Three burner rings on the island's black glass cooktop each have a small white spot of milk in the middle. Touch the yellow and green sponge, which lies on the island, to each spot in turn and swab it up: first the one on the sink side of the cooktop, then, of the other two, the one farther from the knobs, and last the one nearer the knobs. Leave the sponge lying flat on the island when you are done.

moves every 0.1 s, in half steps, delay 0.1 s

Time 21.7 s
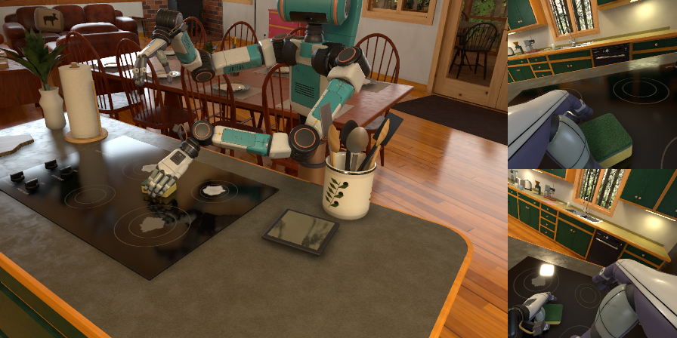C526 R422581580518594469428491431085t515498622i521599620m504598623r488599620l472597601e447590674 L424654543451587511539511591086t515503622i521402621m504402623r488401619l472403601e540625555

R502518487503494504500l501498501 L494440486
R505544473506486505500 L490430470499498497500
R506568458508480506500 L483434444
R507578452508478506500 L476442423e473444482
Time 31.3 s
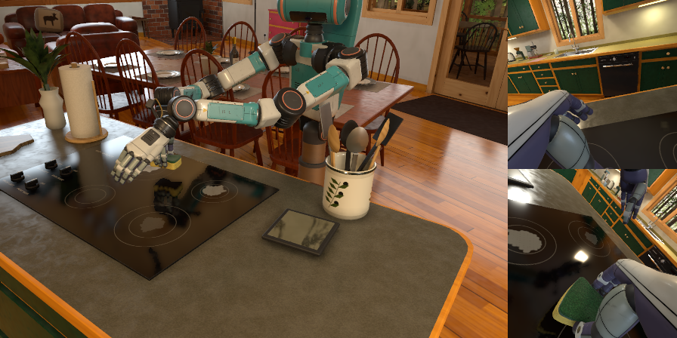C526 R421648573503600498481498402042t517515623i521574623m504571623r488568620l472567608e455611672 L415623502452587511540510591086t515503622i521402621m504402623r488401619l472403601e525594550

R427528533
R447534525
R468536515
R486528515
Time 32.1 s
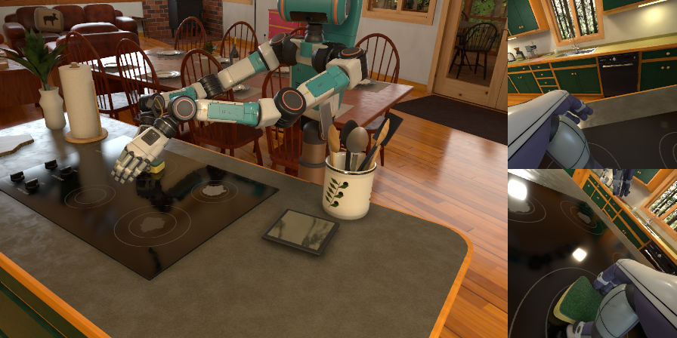C526 R409657584502600497481498402042t517515623i521574623m504571623r488568620l472567608e455613677 L415623502453587511540510591086t515503622i521402621m504402623r488401619l472403601e525594550

R510502534
R507502535
R507502535
R511490535 L499498502
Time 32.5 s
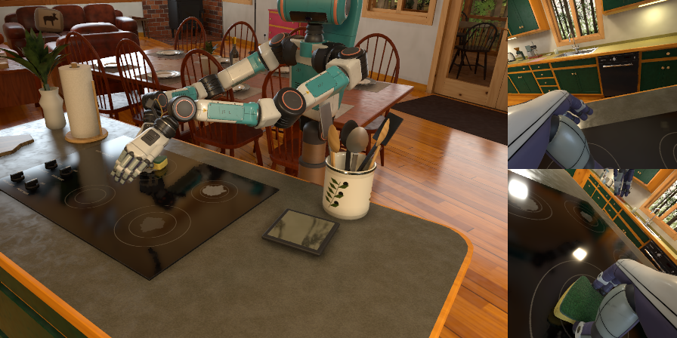C526 R410657591502600497481498402042t517515623i521574623m504571623r488568620l472567608e455615685 L415623502452587511540510591086t515503622i521402621m504402623r488401619l472403601e525594550

R516470531501502498500
R525458535500506500500 L501498503
R536458548500510500500e499490569
R549468563500516500500e506492586
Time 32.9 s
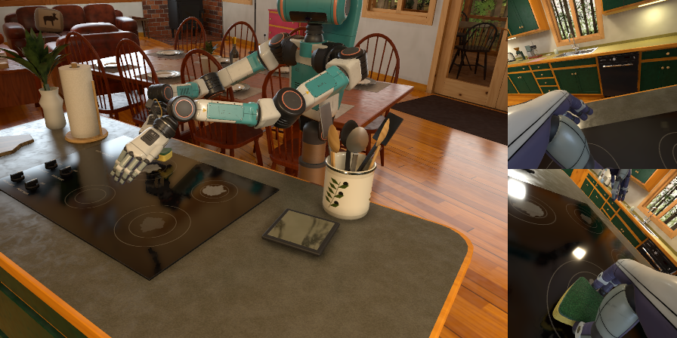C526 R415650600502600498476498403042t517515623i521574623m504571623r488568620l472567608e454614697 L415623502453587511540510591086t515503622i521402621m504402623r488401619l472403601e525594550

R558482576501520498500
R562496581501522498500
R560508580500520500500
R552522569500516500500
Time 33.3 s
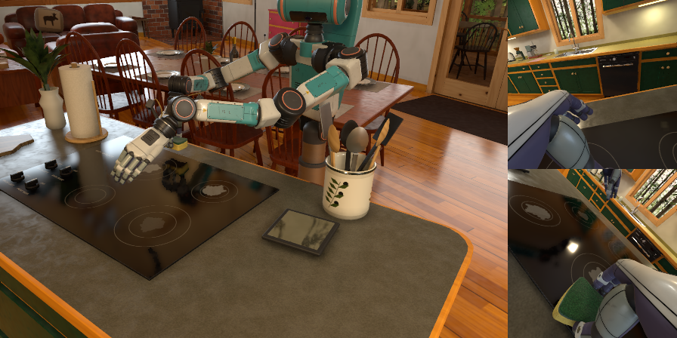C526 R428649617501600497461498408042t517515623i521574623m504571623r488568620l472567608e460613719 L415623502453587511540510591086t515503622i521402621m504402623r488401619l472403601e525594550

R538534553501512498500
R527540536501508498500
R517536520
R508526511 L500498500
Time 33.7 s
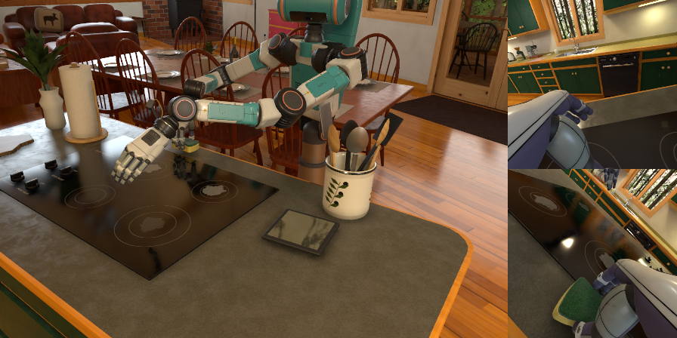C526 R435656626501600497455498411042t517515623i521574623m504571623r488568620l472567608e465614728 L416623502452587511540510591086t515503622i521402621m504402623r488401619l472403601e525594550

R502512505 L497498501
R501502503
hold
hold
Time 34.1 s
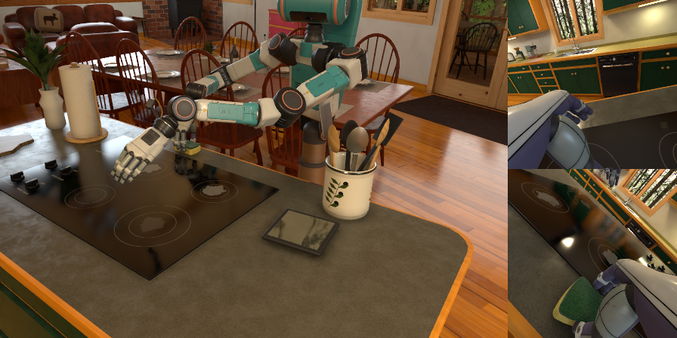C526 R435658626501600497455498411042t517515623i521574623m504571623r488568620l472567608e465614729 L415623502452587511540510591086t515503622i521402621m504402623r488401619l472403601e525594550

L500500500
hold
R501500498 L503498499
hold
